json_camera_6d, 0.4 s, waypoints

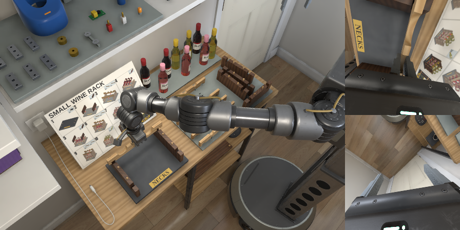R 592 -526 1438, 0 54 84, -99 13 -8, 110. L -154 115 1239, 0 54 84, -66 -63 41, 11. Base. Camera 1216, 0 -54 -84
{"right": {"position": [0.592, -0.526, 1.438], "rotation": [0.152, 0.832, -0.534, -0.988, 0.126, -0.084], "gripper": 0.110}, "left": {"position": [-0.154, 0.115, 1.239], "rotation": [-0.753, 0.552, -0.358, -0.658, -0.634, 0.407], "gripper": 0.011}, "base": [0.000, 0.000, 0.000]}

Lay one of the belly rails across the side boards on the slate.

{"right": {"position": [0.592, -0.526, 1.438], "rotation": [0.152, 0.832, -0.534, -0.988, 0.126, -0.085], "gripper": 0.110}, "left": {"position": [-0.153, 0.121, 1.247], "rotation": [-0.753, 0.560, -0.345, -0.658, -0.636, 0.404], "gripper": 0.010}, "base": [0.000, 0.000, 0.000]}
